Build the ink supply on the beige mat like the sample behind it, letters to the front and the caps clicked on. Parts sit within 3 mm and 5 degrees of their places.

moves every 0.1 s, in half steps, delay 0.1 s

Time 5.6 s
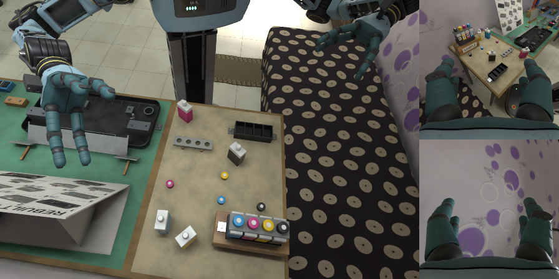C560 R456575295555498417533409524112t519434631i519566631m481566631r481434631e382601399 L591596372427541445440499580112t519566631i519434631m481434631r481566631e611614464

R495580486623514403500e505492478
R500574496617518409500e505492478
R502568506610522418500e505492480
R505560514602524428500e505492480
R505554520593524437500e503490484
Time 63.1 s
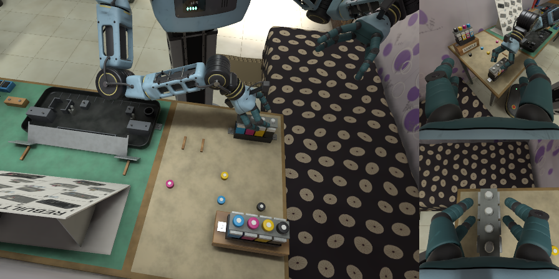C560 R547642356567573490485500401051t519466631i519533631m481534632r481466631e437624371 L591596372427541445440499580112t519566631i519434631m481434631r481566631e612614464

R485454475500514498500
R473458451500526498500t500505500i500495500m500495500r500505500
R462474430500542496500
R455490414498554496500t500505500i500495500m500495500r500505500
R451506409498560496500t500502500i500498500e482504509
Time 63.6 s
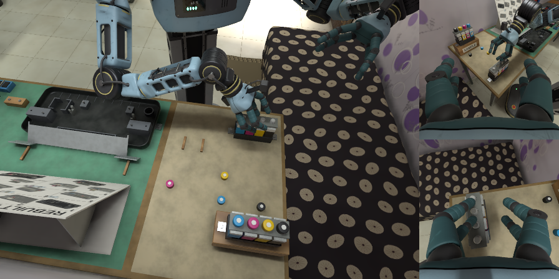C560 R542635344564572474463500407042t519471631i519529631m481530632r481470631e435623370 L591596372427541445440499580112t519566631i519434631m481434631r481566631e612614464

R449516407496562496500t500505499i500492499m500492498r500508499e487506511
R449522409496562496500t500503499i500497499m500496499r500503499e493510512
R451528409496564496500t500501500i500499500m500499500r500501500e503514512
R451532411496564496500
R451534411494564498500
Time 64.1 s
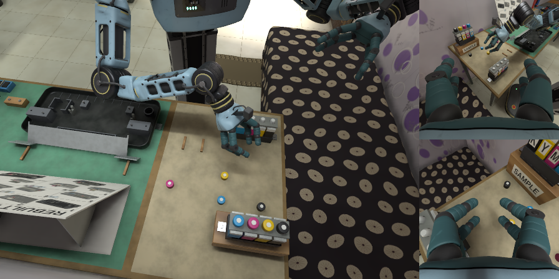C560 R531639324549570448427501431035t519474631i519526631m481525631r481474631e434624372 L591596372427541445440499580112t519566631i519434631m481434631r481566631e611614464

R451536413494562498500t500499500m500501500
R451538413494562498500m500501500
R453540417494562498500
R455542420494558498500e544498498
R462540432496544500500
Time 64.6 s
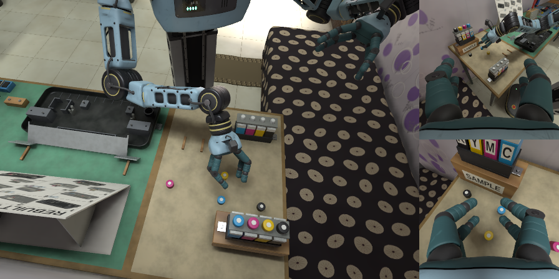C560 R519648302518567428403500477037t519473631i519526631m481527631r481473631e442627374 L591596372427541445440499580112t519566631i519434631m481434631r481566631e611614464

R469536446496528500500
R480532467
R489526487
R496516498
hold
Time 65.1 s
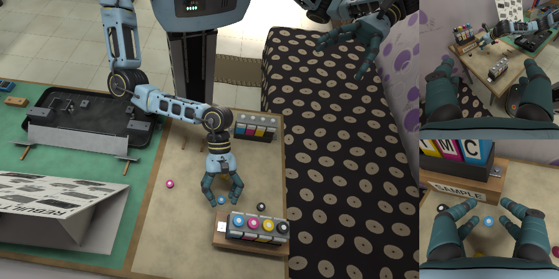C560 R515655295508566425401500489037t519473631i519526631m481527631r481473631e444627374 L591596372427541445440499580112t519566631i519434631m481434631r481566631e611614464

R498502502
hold
hold
R498508500t500501500m500499500
R500518500t500504499i500494499m500494499r500506499
R500526502t500503500i500498500m500497500r500503500
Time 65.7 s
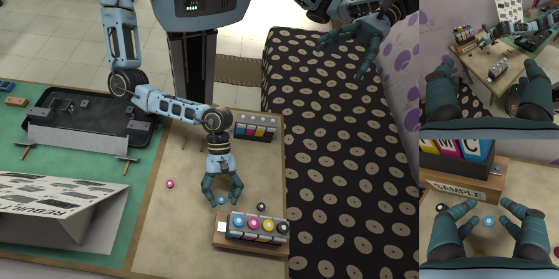C560 R515656295508566425401500489037t519473631i519526631m481526631r481473631e445627374 L591596372427541445440499580112t519566631i519434631m481434631r481566631e611614464

R500528502t500503500i500495499m500495499r500505499
R498524502t500499500i500501500m500500501r500499500
R498516500t500500501m500501500
R498508500i500501501
Rt500501500m500501500
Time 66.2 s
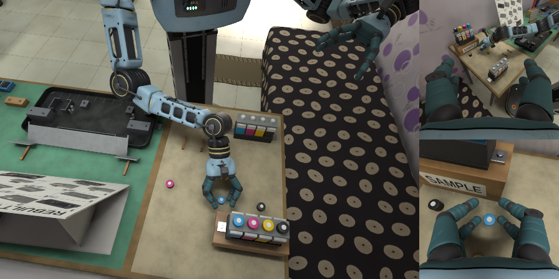C560 R516661295508566425401500489032t519475631i519524630m481523631r481476631e445628375 L591596372427541445440499580112t519566631i519434631m481434631r481566631e611614464

hold
Rt500506499i500495500m500495500r500504500
Rt500505500
Ri500495500m500495500
Rt500503500i500496500m500496500r500504500
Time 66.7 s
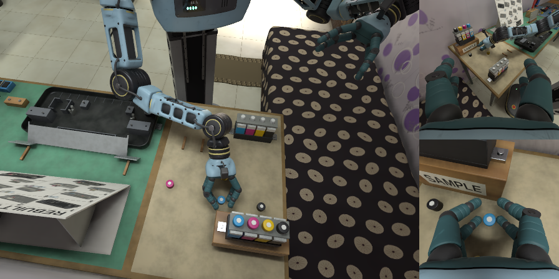C560 R516662294509566425401500489023t519481631i519520631m481520631r481479631e445628375 L591596372427541445440499580112t519566631i519434631m481434631r481566631e611614464

Rr500504500
Rr500501500
Rt500504499i500493498m500493498r500506499
Rt500507498i500489496m500488496r500510497
Rt500507497i500489495m500488495r500512496
Rt500497501i500504501m500500501r500502500
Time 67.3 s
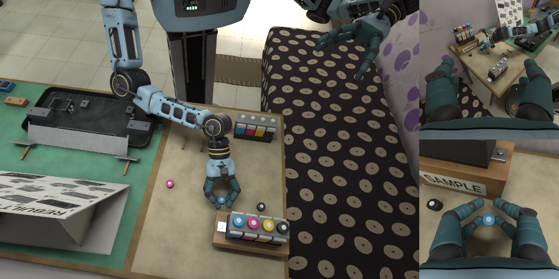C560 R516662294508566425401500489007t519487630i519511629m481517631r481481631e445628375 L591596372427541445440499580112t519566631i519434631m481434631r481566631e611614464

Ri500508503r500503500
hold
Rm500498500
Rm500498499r500504500
Rm500497499
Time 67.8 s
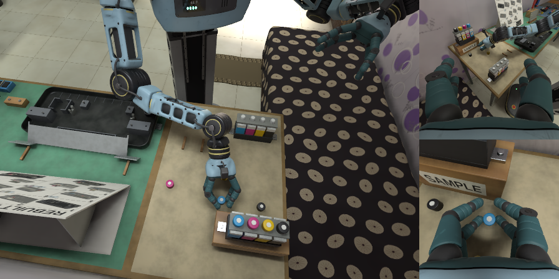C560 R516662295508566425401500489017t519483631i519516631m481519632r481482631e445628375 L591596372427541445440499580112t519566631i519434631m481434631r481566631e611614464

hold
Rm500496498r500504499
R498496502
R498480506
R501462514500496500500m500495498e489494491
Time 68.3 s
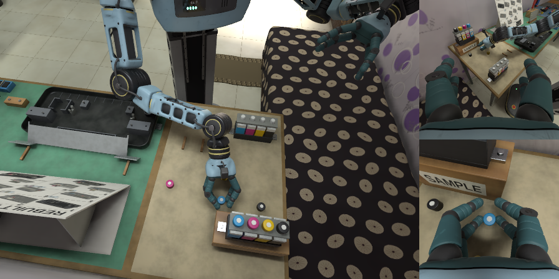C560 R516662295508566425401500489017t519483631i519516631m481519631r481482632e445628375 L591596372427541445440499580112t519566631i519434631m481434631r481566631e611614464

R508442534500480500500m500495499r500505498
R513434557500462500500
R521434579500448500500m500495499
R523440593500442500500m500494499
R526448599500438500500r500505498e438488500
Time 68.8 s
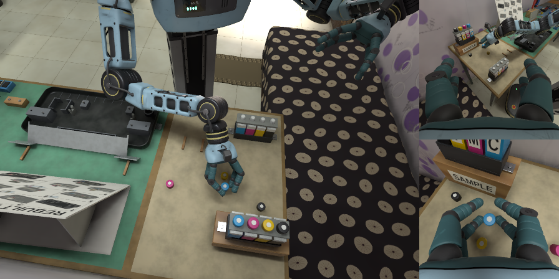C560 R519650303522566428405500470017t519483631i519517631m481519631r481482632e438627375 L591596372427541445440499580112t519566631i519434631m481434631r481566631e611614464

R526454603500436500500e440484497
R528460605500436498500m500493498e446482495
R528462607502436498500r500506498
R528466607502434500500
R528468609502434500500
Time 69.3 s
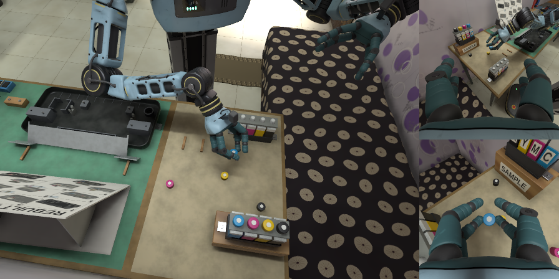C560 R526639329555566449432500426017t519483631i519517631m481518632r481482631e424624374 L591596372427541445440499580112t519566631i519434631m481434631r481566631e612614464

R528472609502436500500
R528476607502440498500m500493497r500507498
R523484595500450498500e494488492
R521492579500464498500m500492497e502494494
R513502555
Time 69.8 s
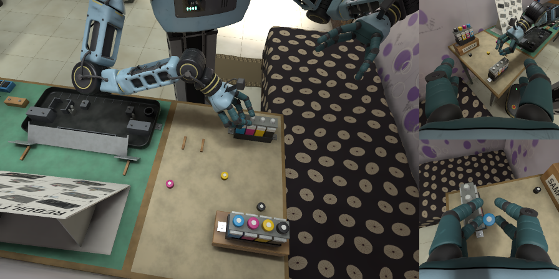C560 R533634350571566475468500405017t519483631i519517631m481518631r481482631e421622373 L591596372427541445440499580112t519566631i519434631m481434631r481566631e612614464

R506510534502490500500
R501508516r500508497
hold
hold
Rm500492498
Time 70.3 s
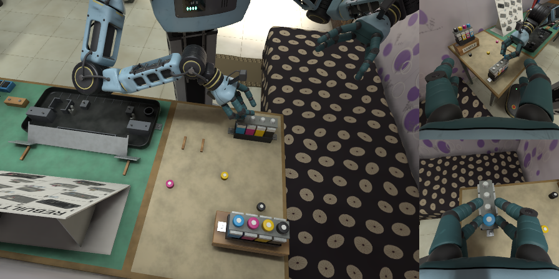C560 R535636358573566482476500403017t519483631i519517631m481518631r481482631e421622373 L591596372427541445440499580112t519566631i519434631m481434631r481566631e612614464

Rr500508497
Rr500509497
R500502500m500491497
R502504500
R500506500
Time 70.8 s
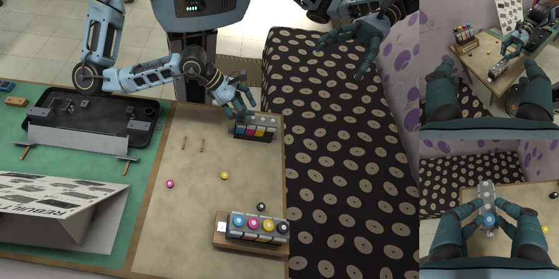C560 R535636358573566482477500403017t519483631i519517631m481518631r481482631e421622373 L591596372427541445440499580112t519566631i519434631m481434631r481566631e612614464

R498508500
R498508500m500490497
R498508502r500509498
R498508502
R496508502t500494500i500507500m500497498r500503498
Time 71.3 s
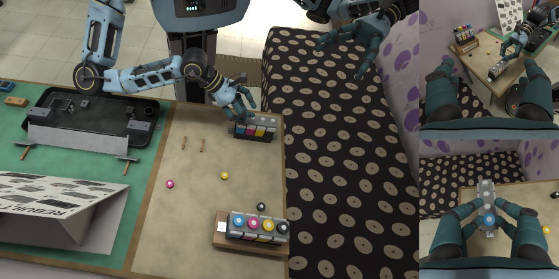C560 R535638358573566482477500403017t519483631i519517631m481517631r481482631e422623374 L591596372427541445440499580112t519566631i519434631m481434631r481566631e612614464

R496506502t500493500m500499498r500501498
Ri500506500m500500498r500500498
Rm500501499r500500499
Rm500502499r500499499
Ri500501500m500502500r500498500
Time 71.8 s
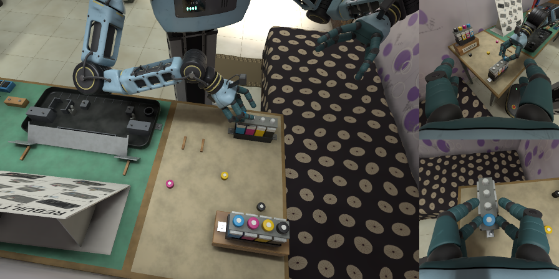C560 R535639358573566483477500403031t519476631i519523631m481519630r481481630e421623374 L591596372427541445440499580112t519566631i519434631m481434631r481566631e612614464

Rm500503500r500497500
Rm500504501r500496501
hold
hold
R496482498m500501501
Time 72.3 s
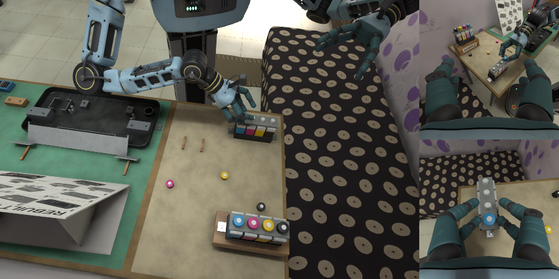C560 R535639358573566483477500403032t519476631i519524631m481523630r481477630e421623374 L591596372427541445440499580112t519566631i519434631m481434631r481566631e612614464

R492466494
R477456481500504500500
R456462464500506500500t500497500i500503500m500503500r500496500
R433476446500510500500
R416494431500514500500
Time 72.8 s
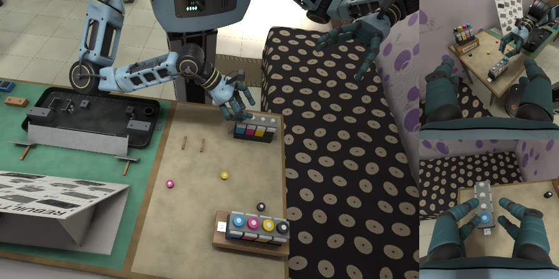C560 R530632353573566481474500403034t519475631i519525631m481525631r481475631e416619373 L591596372427541445440499580112t519566631i519434631m481434631r481566631e612614464

R407510423498518500500e419460521
R405520421498518500500
R407528421498518500500
R407534423500518500500
R409538423500518500500
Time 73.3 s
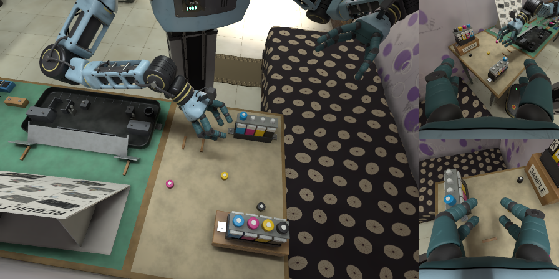C560 R512635337570566472463500407037t519473631i519527631m481527631r481473631e402612377 L591596372427541445440499580112t519566631i519434631m481434631r481566631e611614464

R409540423500518500500
R409542423498518500500
R410544425498518500500
R414546429498516500500
R418546435500516500500
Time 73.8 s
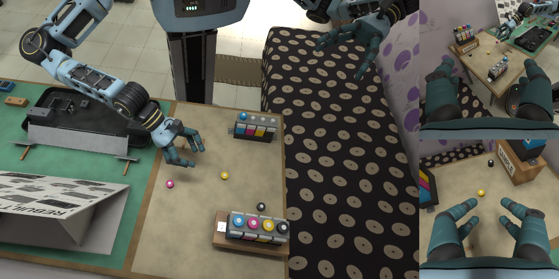C560 R490645318566565462450500413037t519473631i519527631m481527631r481473631e391604384 L591596372427541445440499580112t519566631i519434631m481434631r481566631e611614464

R433542446
R450536459500508502500
R471530478
R487524491
R496516500
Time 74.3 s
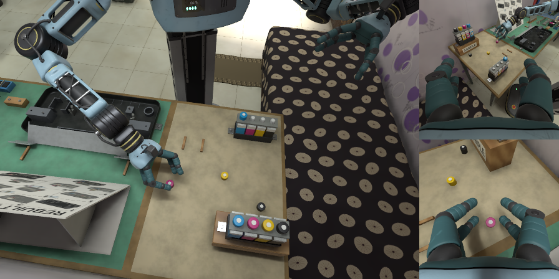C560 R478653308563566458445500417037t519473631i519527631m481527631r481473631e390604385 L591596372427541445440499580112t519566631i519434631m481434631r481566631e611614464

hold
hold
hold
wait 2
R502498502
hold
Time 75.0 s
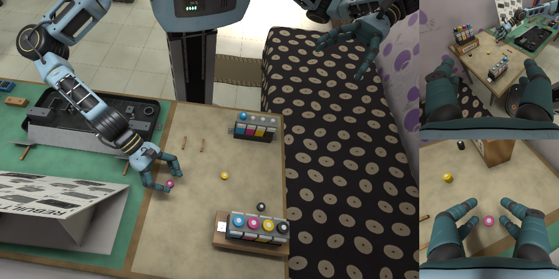C560 R478655308562566458444500417037t519473631i519527631m481527631r481473631e391604385 L591596372427541445440499580112t519566631i519434631m481434631r481566631e611614464

hold
hold
R502508502t500503500i500497500m500497500r500503500
R502518502498498498500t500503499i500494499m500495499r500505499
R502526502t500502500i500497500m500498500r500503500
R500528502t500503499i500496499m500496499r500504499
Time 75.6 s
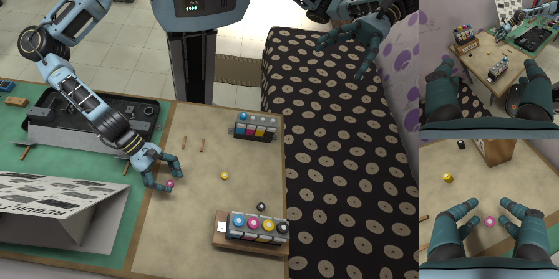C560 R478657308563565458445500417032t519476631i519524631m481524631r481476630e392606385 L591596372427541445440499580112t519566631i519434631m481434631r481566631e611614464

R500524502t500499500i500501500m500501500r500499500
R500516502t500500501r500499500
R498508502t500499501m500501501r500499501
hold
hold
